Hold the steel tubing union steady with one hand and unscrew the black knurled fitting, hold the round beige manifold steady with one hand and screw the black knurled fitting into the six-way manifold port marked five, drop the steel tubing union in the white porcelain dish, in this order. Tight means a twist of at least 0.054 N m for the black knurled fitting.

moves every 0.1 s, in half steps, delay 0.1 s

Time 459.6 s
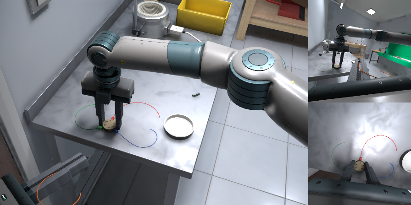C546 R479680400500600500597500477039e557602366 L471643344575500566562465430007e413648215

R504408498
R507386495500502500500
R517370493500508500500
R532366489500514500500
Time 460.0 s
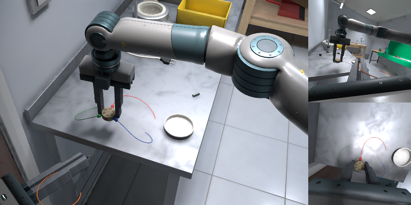C546 R479662400500600500597500475039e559591367 L471643344575500566562465430007e413648215

R565392480499526498500
R597426473499538498500e604440542 L504498500
R625458468497548499500 L515498509
R643474463498556501500 L531498522
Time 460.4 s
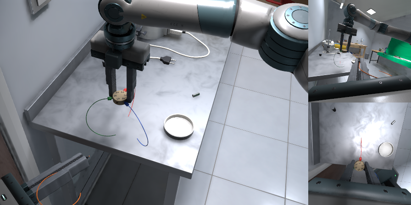C546 R490648397500600502592500460039e570581372 L472643345575500566562465430007e413648215

R646482460496558500500 L551498540
R639486460497556499500 L568498554
R601490456497544499500 L580496569
R549494452497530499500 L587498575
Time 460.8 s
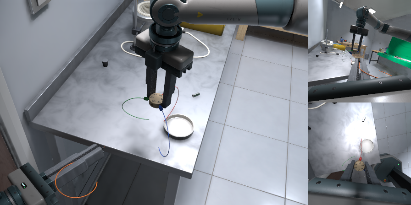C546 R514644391500600501574501432039e596575379 L480643352575500566562466429007e414650223

R514496460497516499500 L590498577
R498500475497508499500 L592498577
L589498574
L585498569
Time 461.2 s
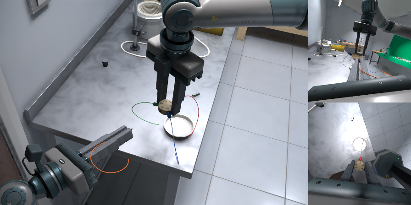C546 R517644385500600500566500425039e602573380 L496643366575500566562465429007e416653240

R504498498 L572498559
L558498545
L537498528
hold
